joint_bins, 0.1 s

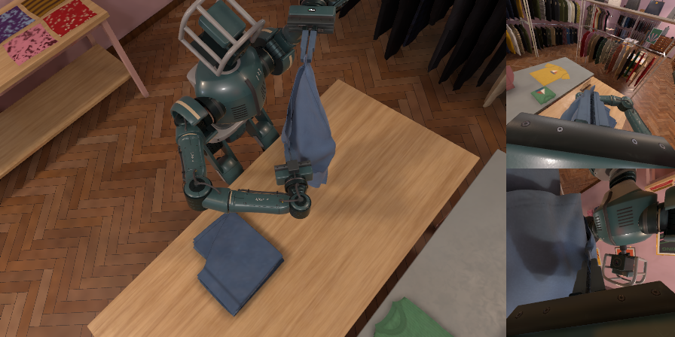R joints 102 37 -103 76 7 102 -94, 397 -98 1169, -76 65 -5, -65 -76 0, 4. L joints 143 27 -79 75 -56 60 -169, 407 -24 1502, 49 -81 -34, -86 -52 -1, 4. Torso joints 366. Base. Camera 817 -534 2135, -41 28 -87, 72 68 -12

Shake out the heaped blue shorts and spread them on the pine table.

129 129 128 130 127 126 129 14 128 128 127 129 127 127 130 0 128 128 128 128
